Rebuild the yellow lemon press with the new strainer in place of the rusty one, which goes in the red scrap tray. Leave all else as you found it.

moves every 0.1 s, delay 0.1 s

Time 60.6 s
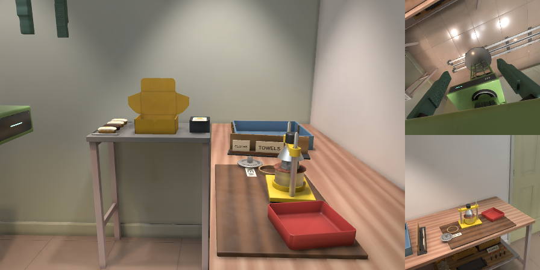C515 R421494419499600500485500401104e349341431

hold
B500504500
B500514500
B500527500
B500539500
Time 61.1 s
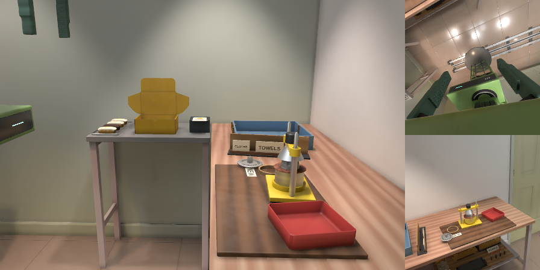C515 R421494422499600500485500401104e349341433

B499549500
B499556500
B500558500
B500557500
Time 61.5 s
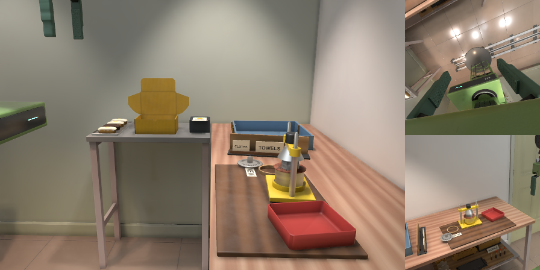C515 R422494447499600500485500401104e350341459

B500553500
B500545500
B499534500
B499522500
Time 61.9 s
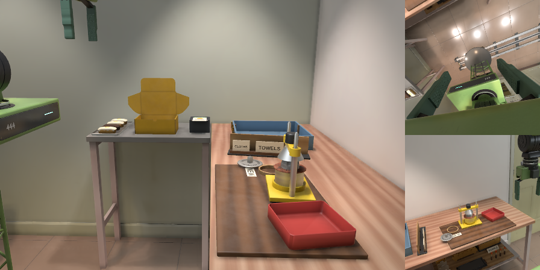C515 R423494466499600500485500401104e350341476

hold
hold
hold
hold
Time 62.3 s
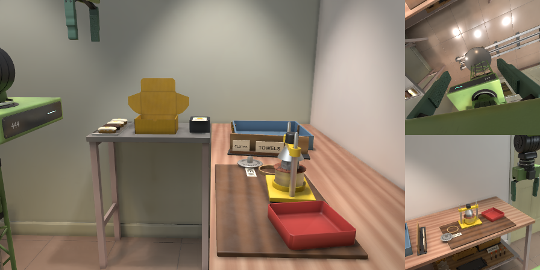C515 R422494469499600500485500401104e350341481

hold
hold
hold
hold
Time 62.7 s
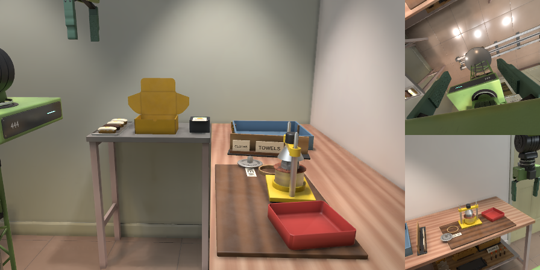C515 R422494469499600500485500401104e350341481

hold
hold
R506502501
R514505501
R528511502
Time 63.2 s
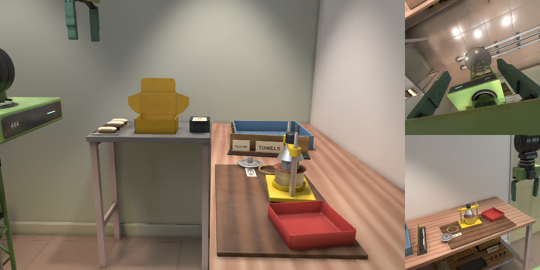C515 R423494469500600500484500401104e351341481

R539515502
R548518503
R551519504
R552519504500499499500
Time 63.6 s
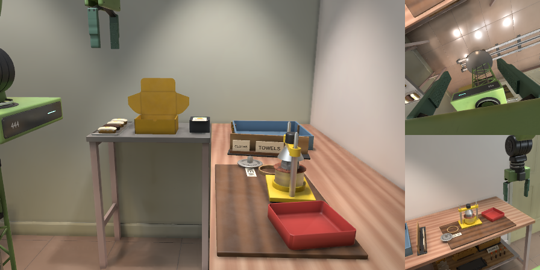C515 R441501470499600500484500401104e377345479

R553519503
R552519503
R553519504500500500460
R553520504500500499460
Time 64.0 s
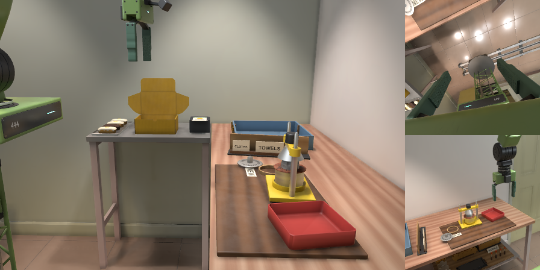C515 R464509472499600500485500401104e401352478

R553520504500500499460
R552519504500499499466
R553519504
R552519503
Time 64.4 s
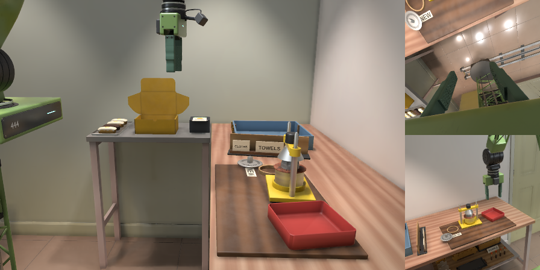C515 R486518474499600500486500401058e422362478

R552519503
R552520504
R553520504
R552519503
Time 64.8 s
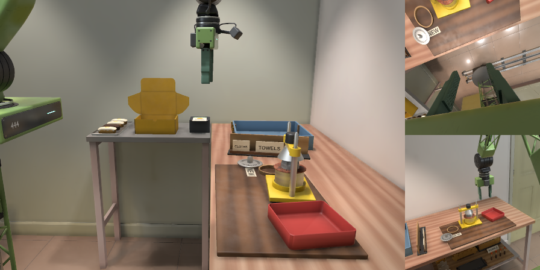C515 R506525475499600500486500401058e436370478

R552519503
R552520504
R553520504500499499500
R553519504
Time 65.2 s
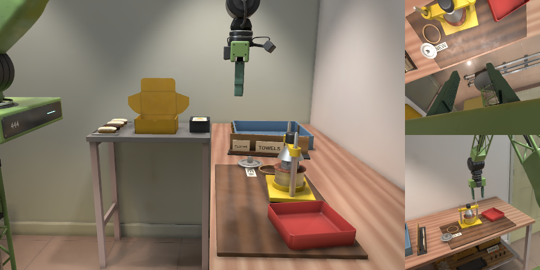C515 R529534476499600500486500401058e453383479

R553519504
R552521504
R550523503
R544526502
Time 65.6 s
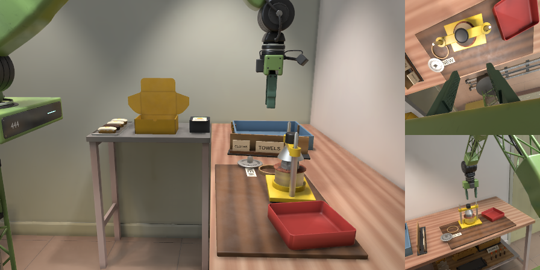C515 R554543478499600500487500401058e472403480

R536527502
R522523501
R509517500
R501508500
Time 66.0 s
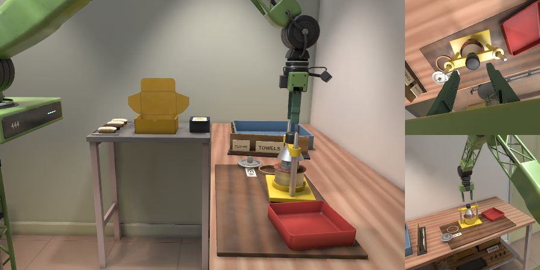C515 R567553479499600500487500401058e480413481

hold
hold
R500500500
hold
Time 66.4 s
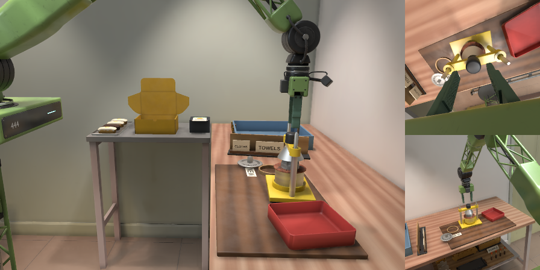C515 R567555479500600500487500401058e481414481

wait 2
R499504499500499500500
R499509499
R498517499
R498522500501499500500
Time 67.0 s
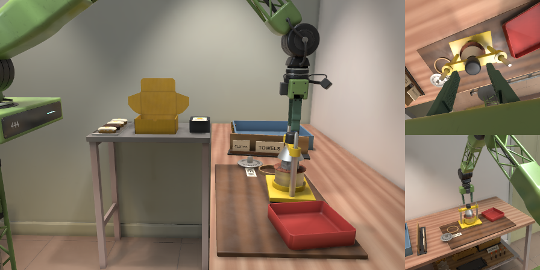C515 R567558479500600500488500401058e482415480

R499522500
R500517499500500500500
R500511500
R500506500
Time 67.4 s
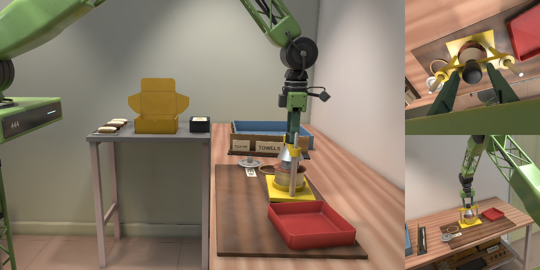C515 R566567479500600500488500401058e485421480

R500502500
hold
R500500500500500500460
R500500500500500500460
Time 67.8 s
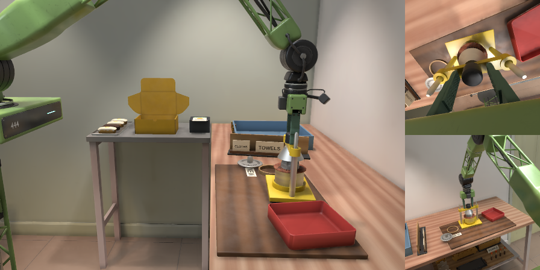C515 R566567479500600500488500401058e486421480

R500500500500500500460
R500500500500500500460
R500500500500500500490
R500500500500500500490
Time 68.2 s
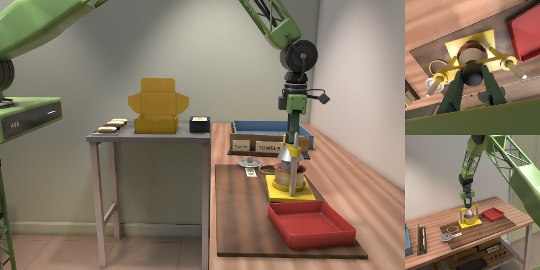C515 R566567479500600500488500401037e486421480

R500499500500500500490
R500495500
R500489500
R500478500
R500470500
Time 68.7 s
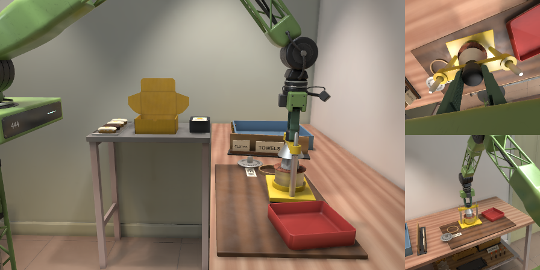C515 R566564479500600500488500401037e485420480

R500467500
R500468500
R500476500
R500484500
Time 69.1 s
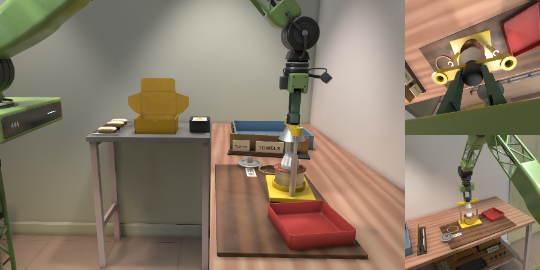C515 R566551479500600500488500401037e480412480

R500492500
hold
hold
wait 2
R494499499
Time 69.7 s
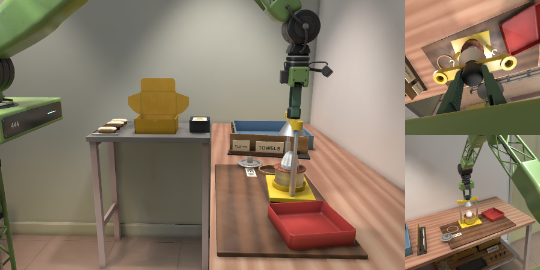C515 R566549479500600500488500401037e478410480

R487500498
R475500495
R464502491
R457506486
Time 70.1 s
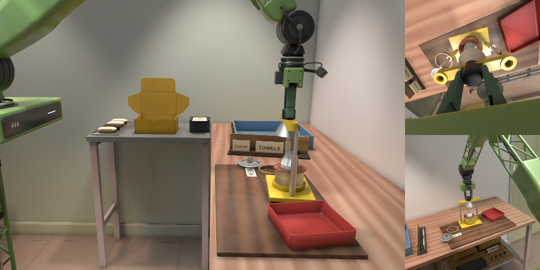C515 R561549478500600500488500401037e476407480

R455512483
R459521481
R464528480
R473538483
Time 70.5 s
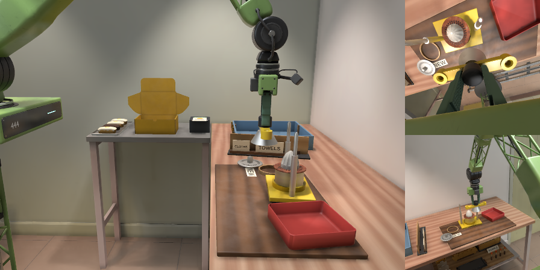C515 R542555471500600500488500401037e471401475

R481544489
R489549494
R495550497
R499546499
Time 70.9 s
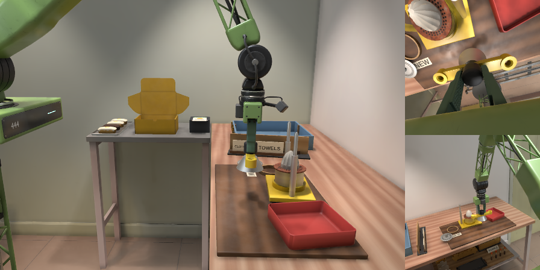C515 R533574466500600500488500401037e477409470

R500539500
R499527500
R499518500
R500511500
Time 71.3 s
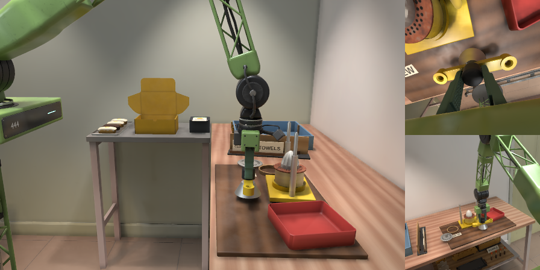C515 R533591465500600500488500401037e486422469

R500507500
R500503500
R500502500
hold
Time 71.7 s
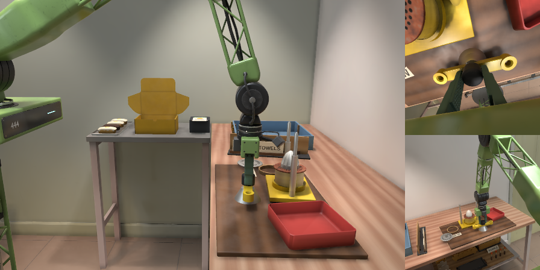C515 R533594465500600500488500401037e488425469

hold
hold
R500503500500500500511
hold
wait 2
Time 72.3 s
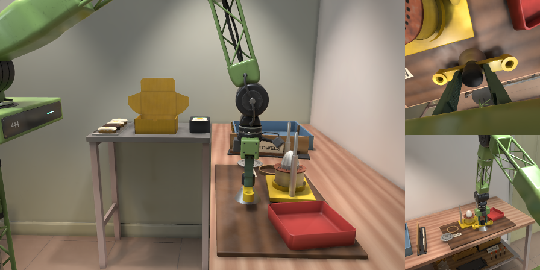C515 R533595465500600500488500401048e488425469

R500496500
R500491500
R500481500
R501469501
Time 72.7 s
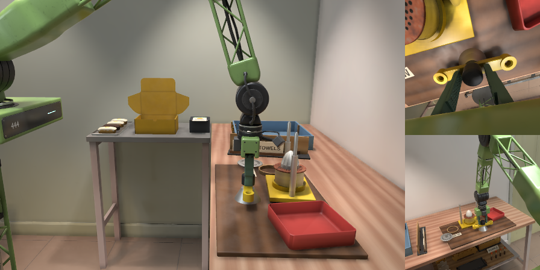C515 R533593465500600500488500401048e487424469

R504463503
R508464506
R511472507500497500500
R511482507500491500500
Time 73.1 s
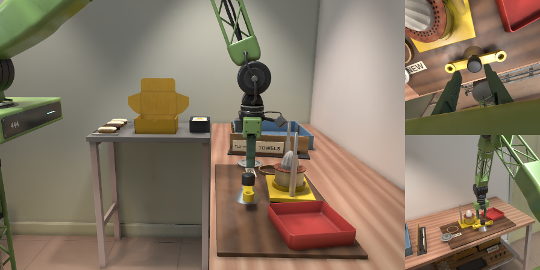C515 R535579466500600500488500401048e481414471

R510488507500485500518
R511492508500482500500
R512494509500482500500
R514495510500482500500
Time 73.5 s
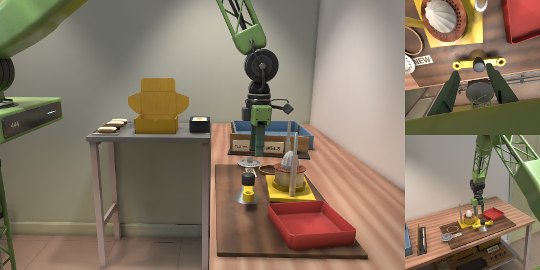C515 R539573470500600500508500400063e479411474

R516496510500482500500
R517497511500482500500
R518497511500482499500
R518498511500482499500
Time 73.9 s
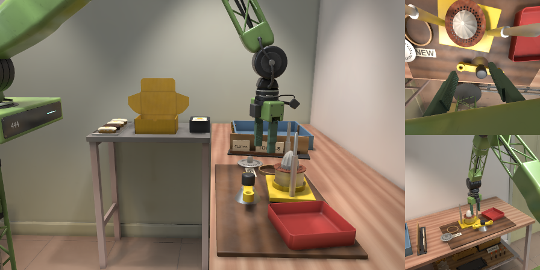C515 R547571475500600500537500407066e481413478

R519498509500482500500
R520499508500483500500
R523500506500488500500
R527499503
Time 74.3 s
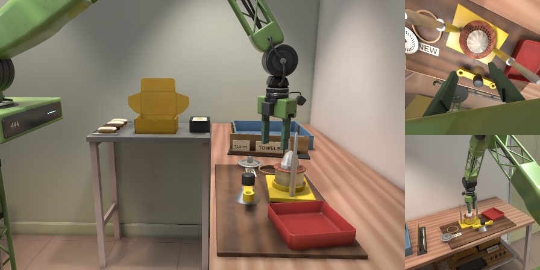C515 R555570478500600500560500420066e483417480

R527500501500499500500
R521501500
R513501499
R506500499500500499500
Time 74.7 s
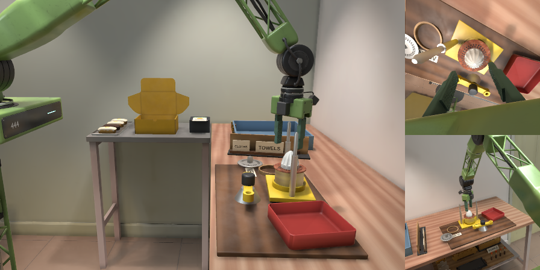C515 R565570479499600500562501421066e486422480

hold
hold
hold
hold
hold
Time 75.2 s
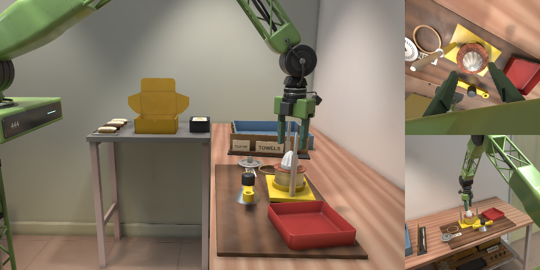C515 R566570479500600500562500421066e487423480

R500506500
R500513500
R500523500
R500530499
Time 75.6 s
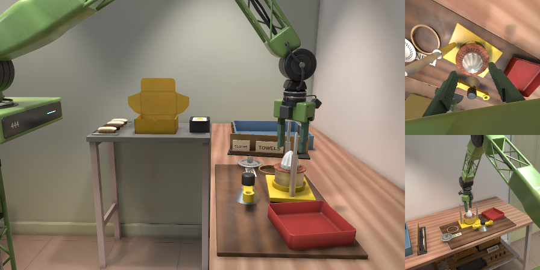C515 R566574479500600500562500421066e488424480

R500530499
R500525500
R500517500
R500510500
